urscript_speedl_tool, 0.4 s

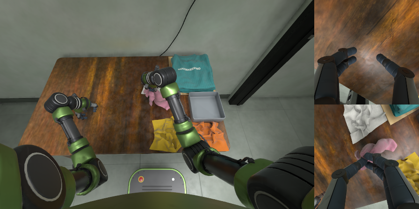R -36 653 482, -1 95 32, 92 13 -37, 0, tips 0 -7 146, 12 4 147, -12 3 147. L -402 767 379, -9 99 8, 80 2 60, 44, tips 0 31 146, 12 -30 147, -12 -30 147. Base. Head 0 60. Camera 859, 0 87 50, 100 0 0

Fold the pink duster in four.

speedl(in_tool([-0.072, -0.073, 0.097, 0.00, -0.07, -0.27]), a=5) # right
rq_move(254) # right
set_thumb([0.000, 0.000, 0.000]) # right
set_index([0.000, 0.000, 0.000]) # right
set_middle([0.000, 0.000, 0.000]) # right
speedl(in_tool([0.000, 0.000, 0.000, 0.00, 0.00, 0.00]), a=5) # left
rq_move(166) # left
set_thumb([0.000, 0.000, 0.000]) # left
set_index([0.000, 0.000, 0.000]) # left
set_middle([0.000, 0.000, 0.000]) # left
set_base([0.000, 0.000, 0.000])
set_head([0.00, 0.00])
